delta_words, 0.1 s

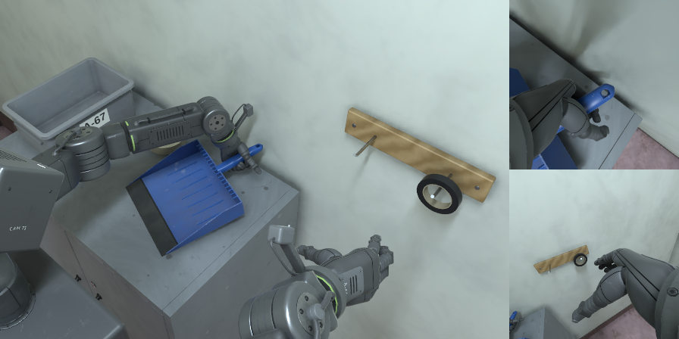R 114 567 394, -6 61 79, 99 -3 10, 81, tips 13 -10 103, 18 89 104, 3 90 105, -11 90 102, -24 88 86. L 1 941 887, 64 63 -45, 23 -71 -67, 0, tips 12 -11 104, 16 -23 86, 8 -20 67, -7 -22 62, -15 -19 63. Camera 986, 0 73 69, 100 0 0

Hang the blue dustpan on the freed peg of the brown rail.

R right 0 L right 2 up 24 near 3 tipaway 0 open 1t500498500i500500500m500501496r500499496l503501497
